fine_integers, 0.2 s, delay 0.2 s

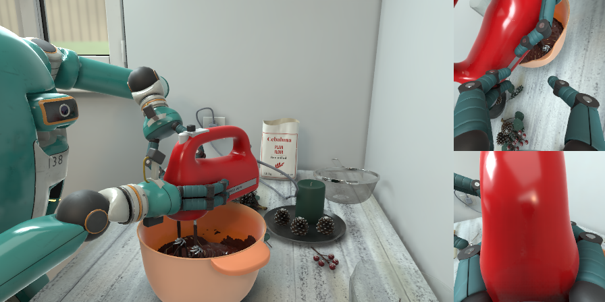R 439 -138 955, 77 63 -8, 64 -77 1, 70, tips 0 -43 146, 12 43 147, -12 45 147. L 397 -41 956, 33 -60 -73, -88 9 -46, 60, tips 0 40 146, 12 -38 146, -12 -38 147. Base. Camera 388 -770 1195, 14 95 -27, 99 -15 0
43861,-13776,95496,-19058,-6967,-17609,7034,0,-4342,14572,1151,4258,14690,-1152,4547,14674,39664,-4116,95615,17272,-22226,10981,6027,0,3961,14574,1152,-3755,14645,-1151,-3797,14669,0,0,0

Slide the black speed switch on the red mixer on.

41527,-16863,95724,-18868,-6951,-17702,5554,0,-81,13143,1152,849,13853,-1151,1020,13940,39625,-4112,95638,17277,-22232,10985,6037,0,3939,14572,1151,-3782,14648,-1152,-3778,14621,-3,-14,1
